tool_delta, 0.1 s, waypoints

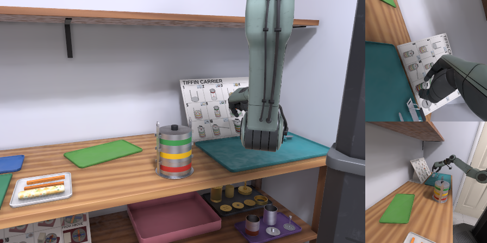R 251 299 1200, 23 84 50, -71 -21 67, 15, tips 20 32 149, 20 80 150, 8 52 89, -13 49 79. Base. Camera 433, 0 26 97, 100 -1 0

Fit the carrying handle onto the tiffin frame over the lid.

R428485568529501519499t499499500i500500500m500500499r500500500
